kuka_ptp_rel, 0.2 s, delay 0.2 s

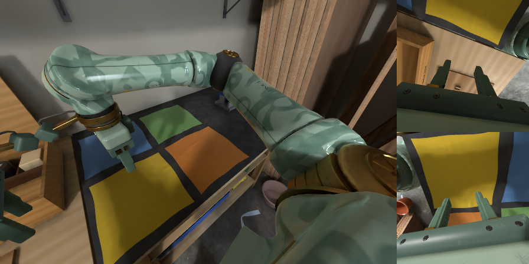R joints 116 29 -87 106 141 -117 27, 484 -96 154, 0 0 -100, 100 0 0, 50. L joints 129 29 -103 106 141 -100 15, 483 96 153, 0 0 -100, -100 0 0, 48. Torso joints 199. Base. Head -46 40. Camera 190 -62 441, 53 -55 -64, -72 -70 0

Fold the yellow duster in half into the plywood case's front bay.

R: PTP_REL {A1 0.03, A2 -0.19, A3 -0.05, A4 -0.14, A5 0.02, A6 -0.02, A7 0.05}
L: PTP_REL {A1 -0.05, A2 0.17, A3 0.01, A4 0.06, A5 -0.05, A6 0.01, A7 -0.10}
SET_base({forward -2.3, left -3.1, turn_left -2.90})
